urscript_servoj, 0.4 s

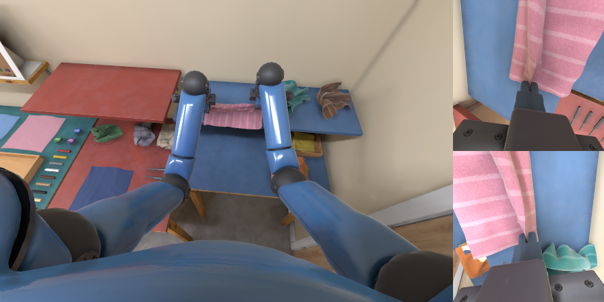R joints -16 37 87 -5 -102 -79, 675 -62 1177, 38 3 -93, 92 5 38, 3. L joints -8 27 102 -4 -102 -83, 647 149 1175, 46 1 -89, -89 -2 -46, 2. Torso joints 844. Base. Camera 98 8 1754, 51 6 -86, 11 -99 0
servoj([-0.2815, 0.6406, 1.5168, -0.0801, -1.7770, -1.3722]) # right
rq_move(248) # right
servoj([-0.1458, 0.4745, 1.7769, -0.0739, -1.7761, -1.4409]) # left
rq_move(248) # left
set_torso([0.844])
set_base([0.000, 0.000, 0.0000])

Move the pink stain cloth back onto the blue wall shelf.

servoj([-0.2773, 0.6828, 1.4768, -0.0694, -1.8766, -1.3608]) # right
servoj([-0.1512, 0.4715, 1.7803, -0.0760, -1.8193, -1.4341]) # left
rq_move(255) # left
